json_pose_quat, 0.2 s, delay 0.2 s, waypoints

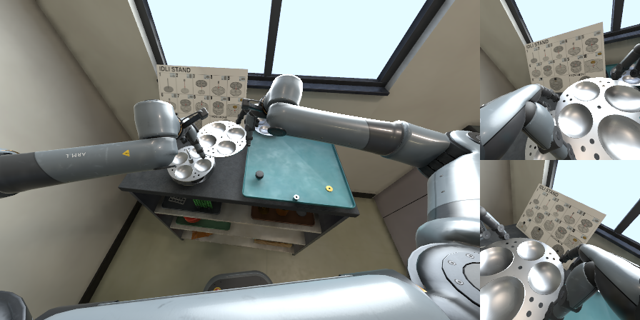R 569 -61 170, -6 30 -95, 99 12 -3, 63, tips 13 -8 123, 28 100 125, 6 44 69, -13 41 61. L 531 98 166, 9 -30 -95, -94 -33 2, 67, tips 13 11 122, 29 -101 124, 6 -44 70, -13 -41 62. Base. Head -5 50. Camera 127 -7 544, 64 -6 -77, -9 -100 0
{"right": {"position": [0.569, -0.061, 0.170], "rotation": [0.122, -0.656, -0.739, -0.092], "gripper": 0.063, "thumb": [0.013, -0.008, 0.123], "index": [0.028, 0.100, 0.125], "middle": [0.006, 0.044, 0.069], "ring": [-0.013, 0.041, 0.061]}, "left": {"position": [0.531, 0.098, 0.166], "rotation": [0.098, 0.806, -0.570, 0.125], "gripper": 0.067, "thumb": [0.013, 0.011, 0.122], "index": [0.029, -0.101, 0.124], "middle": [0.006, -0.044, 0.070], "ring": [-0.013, -0.041, 0.062]}, "base": [0.000, 0.000, 0.000], "head": [-0.091, 0.872]}

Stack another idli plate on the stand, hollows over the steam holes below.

{"right": {"position": [0.562, 0.052, 0.164], "rotation": [0.123, -0.643, -0.751, -0.093], "gripper": 0.049, "thumb": [0.017, -0.003, 0.125], "index": [0.028, 0.094, 0.126], "middle": [0.006, 0.044, 0.068], "ring": [-0.013, 0.041, 0.062]}, "left": {"position": [0.515, 0.201, 0.160], "rotation": [0.098, 0.811, -0.563, 0.126], "gripper": 0.052, "thumb": [0.016, 0.006, 0.124], "index": [0.028, -0.095, 0.126], "ring": [-0.013, -0.041, 0.061]}, "base": [0.000, 0.000, -0.001]}
